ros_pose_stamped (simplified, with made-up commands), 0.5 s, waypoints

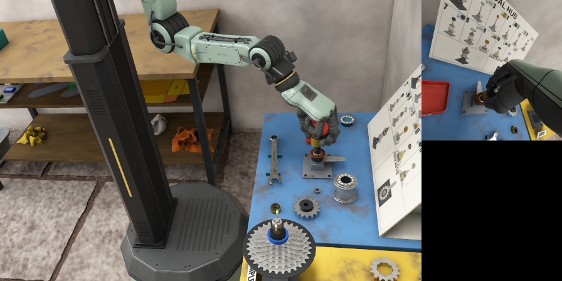R 541 -257 932, 1 -1 -100, 87 -49 2, 24, tips 20 34 148, 31 76 150, 8 78 150, -14 51 68. Base. Camera 491 -1179 1679, -20 76 -62, 98 14 -14
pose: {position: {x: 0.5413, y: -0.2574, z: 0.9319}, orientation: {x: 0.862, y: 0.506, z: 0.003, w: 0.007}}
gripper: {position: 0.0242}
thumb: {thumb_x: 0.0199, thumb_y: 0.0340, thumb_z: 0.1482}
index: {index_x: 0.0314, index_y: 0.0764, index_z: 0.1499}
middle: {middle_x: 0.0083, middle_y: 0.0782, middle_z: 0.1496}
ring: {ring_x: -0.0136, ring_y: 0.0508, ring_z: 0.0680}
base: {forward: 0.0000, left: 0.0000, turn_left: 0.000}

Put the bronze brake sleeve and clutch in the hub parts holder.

pose: {position: {x: 0.5507, y: -0.2519, z: 1.0167}, orientation: {x: 0.862, y: 0.506, z: 0.004, w: 0.007}}
gripper: {position: 0.0095}
thumb: {thumb_x: 0.0209, thumb_y: 0.0493, thumb_z: 0.1441}
index: {index_x: 0.0300, index_y: 0.0683, index_z: 0.1477}
middle: {middle_x: 0.0077, middle_y: 0.0707, middle_z: 0.1471}
ring: {ring_x: -0.0136, ring_y: 0.0507, ring_z: 0.0679}
base: {forward: -0.0005, left: 0.0000, turn_left: 0.000}
